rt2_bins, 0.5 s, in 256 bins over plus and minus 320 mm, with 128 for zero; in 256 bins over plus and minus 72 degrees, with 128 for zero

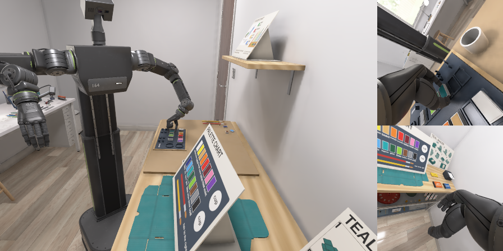R 462 -340 278, 0 0 -100, 100 2 0, 47, tips 13 9 104, 18 69 105, 3 69 105, -11 69 102, -23 71 92. L 159 364 36, 19 -17 -97, 65 76 0, 16, tips 13 -18 104, 12 -57 106, 6 -38 55, -8 -36 48, -18 -34 45. Base. Camera 1198 -380 563, -71 61 -36, 64 77 3

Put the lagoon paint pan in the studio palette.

0 128 128 128 128 128 128 108 128 128 128 128 128 128 128 128 128 128 128 128 128 128 128 127 127 128 128 128 128 251 128 126 128 128 129 127 128 128 128 128 128 128 128 128 128 128 128 128
